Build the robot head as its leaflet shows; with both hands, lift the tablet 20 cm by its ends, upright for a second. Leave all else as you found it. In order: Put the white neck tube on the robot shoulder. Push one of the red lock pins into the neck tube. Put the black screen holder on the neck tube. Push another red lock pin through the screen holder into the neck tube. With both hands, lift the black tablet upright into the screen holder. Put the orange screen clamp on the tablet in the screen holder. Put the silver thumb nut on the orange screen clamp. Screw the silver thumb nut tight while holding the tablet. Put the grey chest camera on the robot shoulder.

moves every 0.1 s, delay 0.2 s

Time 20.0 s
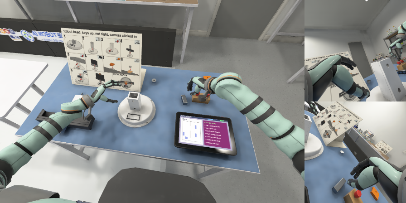C557 R542631347483598511466483592010t513528604i518551605m503551605e603598263 L456633347577556530478567430068t513502604i518420605m503420605e390604255

R461505477515487485500t500500501i500500501m500500501 L489518480486492504500
R461505477515487485500t500499501i500501501m500500501
R462506477514487485500m500501501 L500499499499500500500
R462506477515487485500 L501499500
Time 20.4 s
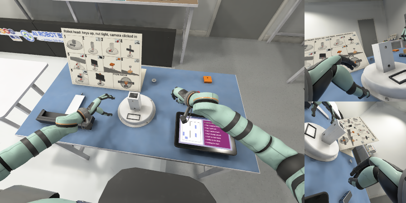C557 R525633338502594533443474578004t513532603i518547605m503548605e595605260 L448645338566570526492541409068t513502604i518420605m503420605e382597248

R462506477515487485500
R462506476515487485500
R462507476515487485500
R463507477515487485500
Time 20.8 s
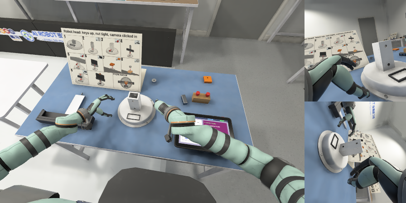C557 R508636329515582555423475559008t513529605i518550606m503549606e585611259 L448646337566571525492540409068t513502604i518420605m503420605e382596248

R463506477515486485500e478502506
R463506477514486485500e477500508
R464507478514487485500e475500507
R466509480514488486500e475499507
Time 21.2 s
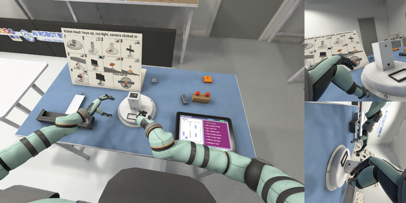C557 R491639320519562576408484536008t513529605i518550606m503549606e575614260 L448645338566571525492540409068t513502604i518420605m503420605e382596248

R475515488511491490500
R487519497506494494500
R495513499
R500504499500499499500
